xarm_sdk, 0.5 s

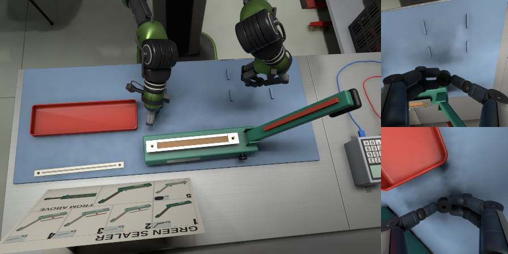R 522 -130 873, 0 0 -100, -95 32 0, 16, tips 0 -19 128, 12 14 130, -12 14 130. L 513 176 1008, 0 0 -100, 23 97 0, 16, tips 0 18 129, 12 -16 130, -12 -14 129. Base. Camera 876 -108 1756, -31 9 -95, 9 99 6
right.set_servo_cartesian([522.2, -129.8, 873.0, 179.7, -0.1, -108.9])
right.set_gripper_position(111)
right.move_thumb(0.0, -19.5, 128.3)
right.move_index(11.5, 14.0, 130.5)
right.move_middle(-11.5, 14.1, 130.5)
left.set_servo_cartesian([513.4, 175.8, 1008.1, -179.9, 0.0, 166.7])
left.set_gripper_position(106)
left.move_thumb(0.0, 17.9, 129.0)
left.move_index(11.5, -15.6, 129.7)
left.move_middle(-11.5, -14.3, 129.2)
base.move(0.0, 0.0, 0.0)

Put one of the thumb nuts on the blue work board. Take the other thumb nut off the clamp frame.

right.set_servo_cartesian([522.4, -129.5, 873.0, 179.7, 0.0, -108.9])
right.set_gripper_position(133)
right.move_thumb(0.0, -21.8, 128.6)
right.move_index(11.5, 16.0, 130.6)
right.move_middle(-11.5, 16.6, 130.5)
left.set_servo_cartesian([513.5, 175.8, 1008.1, -179.9, 0.0, 166.7])
left.set_gripper_position(5)
left.move_thumb(0.0, 10.5, 125.6)
left.move_index(11.5, -7.9, 126.0)
left.move_middle(-11.5, -8.7, 126.6)
